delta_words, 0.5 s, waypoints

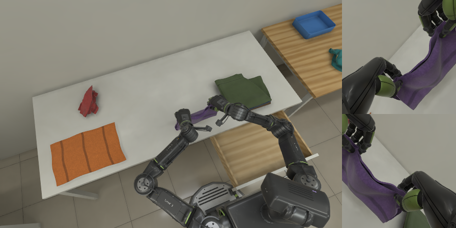R 210 1062 545, -11 97 23, -59 -25 77, 0, tips 19 47 120, 20 63 126, 4 58 124, -13 53 121, -28 55 109. L 51 1064 478, -10 96 25, 9 26 -96, 0, tips 15 -48 120, 20 -63 126, 3 -61 126, -12 -53 122, -27 -55 109. Base. Camera 2066, -2 90 43, 100 2 0

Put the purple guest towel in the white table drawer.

R right 38 up 13 near 57 tipaway 0t501528483i500472488m501489495r500501501l500500500 L right 37 up 11 near 58 tipnear 1t505473484i500527489m502515493r500500500l500500500 B500500500
